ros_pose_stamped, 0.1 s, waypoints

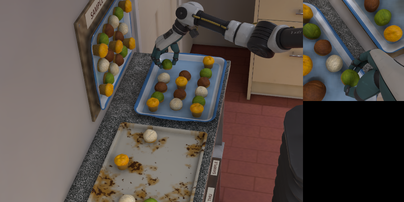R 528 -567 47, 0 0 -100, 95 30 0, 36, tips 15 21 124, 24 71 125, 6 72 125, -10 41 59, -21 41 53. Base. Camera 363 918 1112, 12 -76 -64, -99 -11 -6
pose: {position: {x: 0.5279, y: -0.5673, z: 0.0472}, orientation: {x: -0.593, y: -0.805, z: -0.002, w: 0.000}}
gripper: {position: 0.0358}
thumb: {thumb_x: 0.0153, thumb_y: 0.0207, thumb_z: 0.1241}
index: {index_x: 0.0240, index_y: 0.0708, index_z: 0.1254}
middle: {middle_x: 0.0062, middle_y: 0.0721, middle_z: 0.1251}
ring: {ring_x: -0.0098, ring_y: 0.0412, ring_z: 0.0591}
little: {little_x: -0.0214, little_y: 0.0405, little_z: 0.0533}
base: {forward: 0.0000, left: 0.0000, turn_left: 0.000}

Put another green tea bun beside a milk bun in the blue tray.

pose: {position: {x: 0.5289, y: -0.5675, z: 0.0219}, orientation: {x: -0.593, y: -0.805, z: -0.002, w: -0.001}}
gripper: {position: 0.0216}
thumb: {thumb_x: 0.0157, thumb_y: 0.0258, thumb_z: 0.1233}
index: {index_x: 0.0237, index_y: 0.0692, index_z: 0.1249}
middle: {middle_x: 0.0061, middle_y: 0.0690, middle_z: 0.1243}
ring: {ring_x: -0.0099, ring_y: 0.0406, ring_z: 0.0595}
little: {little_x: -0.0210, little_y: 0.0408, little_z: 0.0536}
base: {forward: 0.0000, left: 0.0006, turn_left: 0.000}
